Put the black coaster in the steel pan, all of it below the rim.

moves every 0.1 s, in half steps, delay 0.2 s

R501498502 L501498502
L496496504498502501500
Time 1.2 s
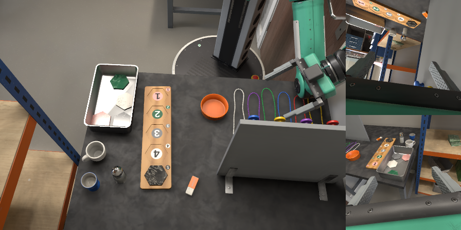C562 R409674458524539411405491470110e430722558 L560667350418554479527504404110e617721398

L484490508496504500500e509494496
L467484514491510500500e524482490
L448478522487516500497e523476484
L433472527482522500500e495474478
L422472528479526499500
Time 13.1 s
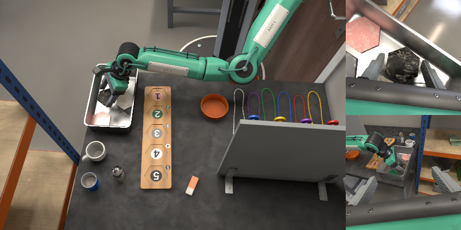C562 R409675458524539411405491470110e430722558 L428737393450584480463500593073e549700399

L502478499
L503458501
L504440500500500500503e494470487
L507424501e496464484
L513416504500500500507e495464485
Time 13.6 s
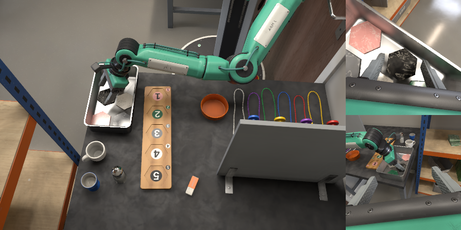C562 R409675458524539411405491470110e430722558 L429730393450584480463500593073e548698398

L521410510e500464482
L529414512500500500507
L535420512
L534430510
L527450509
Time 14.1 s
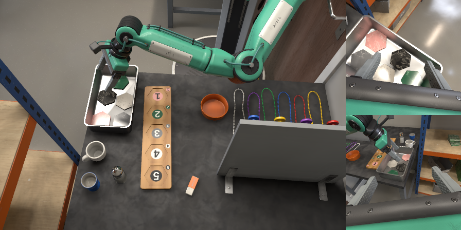C562 R409675458524539411405491470110e430722558 L433708395449584480463500593088e549689393

L517470507
L508486503
L504494500500500500503
hold
hold
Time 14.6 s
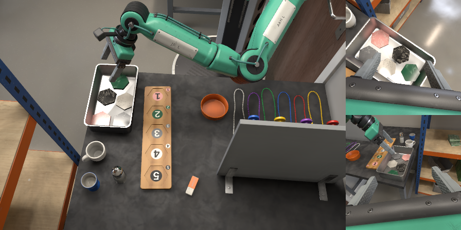C562 R409675458524539411405491470110e430722558 L438699397450584480463500593088e551685390

hold
hold
hold
hold
hold
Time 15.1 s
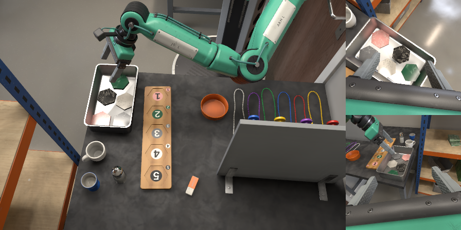C562 R409674458524539411405491470110e430722558 L438699397450584480463500593091e551685390

hold
hold
hold
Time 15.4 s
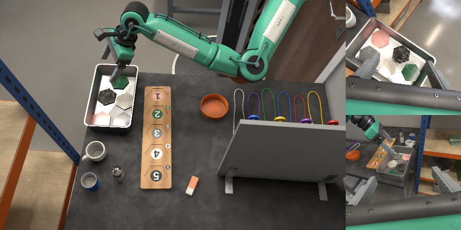C562 R409674458524539411405491470110e430722558 L438699397450584480463500593091e551685390

hold
hold
hold
hold
hold
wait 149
done
